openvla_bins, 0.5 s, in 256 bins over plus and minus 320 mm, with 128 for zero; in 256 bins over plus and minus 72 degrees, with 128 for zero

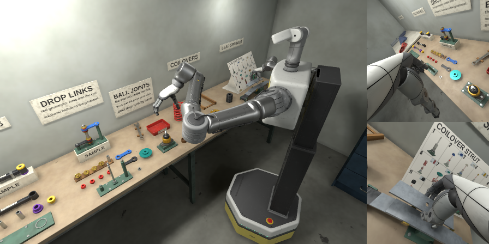R 650 -370 1894, 4 80 59, -63 -44 64, 39, tips 15 29 133, 26 84 136, 7 85 135, -11 46 60. L -87 -72 1139, 5 80 59, 94 -23 24, 104, tips 9 10 133, 25 -112 135, 6 -113 135, -11 -113 131. Base. Camera 987, -5 -80 -60

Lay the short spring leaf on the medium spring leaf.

149 128 139 128 128 128 59 128 128 128 128 128 128 128 128 128 128 128 128 128 128 128 128 128 128 255 128 128 128 128 128 128 128 128 128 128 128 128 128 128 128
